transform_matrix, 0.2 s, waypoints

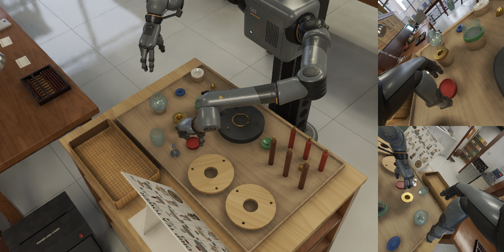R 601 -102 271, 1 0 -100, 87 49 0, 96, tips 17 -13 122, 29 106 123, 6 107 125, -13 40 67. L 632 150 49, 1 -2 -100, -25 97 -2, 70, tips 17 -3 124, 27 -90 125, 6 -90 124, -13 -40 67. Base. Camera 1092 943 1173, -33 -57 -75, -81 58 -9
right matrix: -0.494 0.869 0.006 0.601 0.869 0.494 -0.001 -0.102 -0.003 0.004 -1.000 0.271; gripper: 0.096; thumb: 0.017 -0.013 0.122; index: 0.029 0.106 0.123; middle: 0.006 0.107 0.125; ring: -0.013 0.040 0.067
left matrix: -0.968 -0.252 0.007 0.632 -0.253 0.967 -0.018 0.150 -0.002 -0.019 -1.000 0.049; gripper: 0.070; thumb: 0.017 -0.003 0.124; index: 0.027 -0.090 0.125; middle: 0.006 -0.090 0.124; ring: -0.013 -0.040 0.067
base: 0.000 0.000 0.000

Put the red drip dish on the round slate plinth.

right matrix: -0.494 0.869 0.006 0.601 0.869 0.494 -0.001 -0.102 -0.004 0.004 -1.000 0.271; index: 0.029 0.106 0.124; ring: -0.013 0.040 0.068
left matrix: -0.968 -0.252 0.006 0.631 -0.253 0.967 -0.018 0.152 -0.001 -0.019 -1.000 0.033; gripper: 0.071; index: 0.028 -0.090 0.125; ring: -0.013 -0.041 0.067
